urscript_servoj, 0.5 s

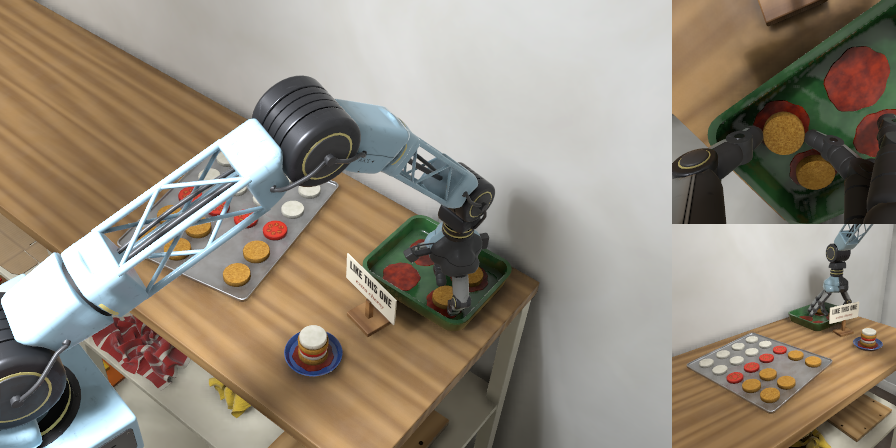R joints 10 61 7 76 -8 43 -65, 864 -83 898, 1 1 -100, 45 89 2, 50, tips 0 -38 176, 30 113 166, 0 36 178, -30 113 166. Torso joints 640. Base. Camera -40 -786 2195, 46 54 -70, 76 -64 1
servoj([0.1798, 1.0709, 0.1200, 1.3215, -0.1331, 0.7488, -1.1306])
rq_move(170)
set_thumb([0.000, -0.038, 0.176])
set_index([0.030, 0.113, 0.166])
set_middle([0.000, 0.036, 0.178])
set_ring([-0.030, 0.113, 0.166])
set_torso([0.640])
set_base([0.000, 0.000, 0.0000])

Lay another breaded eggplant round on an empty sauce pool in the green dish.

servoj([0.1796, 1.0787, 0.1191, 1.3224, -0.1349, 0.7374, -1.1300])
rq_move(165)
set_thumb([0.000, -0.040, 0.176])
set_index([0.030, 0.113, 0.167])
set_middle([0.000, 0.037, 0.178])
set_ring([-0.030, 0.113, 0.167])
set_base([0.000, 0.000, 0.0003])
